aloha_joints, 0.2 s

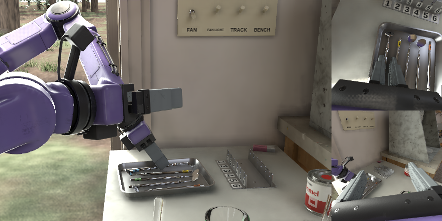R joints 142 95 51 135 95 20 -18, 499 -202 260, 73 67 -10, 68 -72 16, 94. L joints 125 28 49 114 53 66 78, 549 113 25, 56 6 -83, 10 -99 0, 13. Torso joints 628. Camera 468 -762 390, 10 96 -26, 99 -10 0
[2.177, 0.495, 0.856, 1.991, 0.933, 1.157, 1.366, 0.14, 2.478, 1.662, 0.884, 2.349, 1.650, 0.352, -0.313, 1.00, 0.628]

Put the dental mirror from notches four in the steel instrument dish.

[2.237, 0.520, 0.880, 2.005, 1.007, 1.190, 1.292, 0.18, 2.478, 1.663, 0.885, 2.350, 1.648, 0.353, -0.313, 1.00, 0.628]
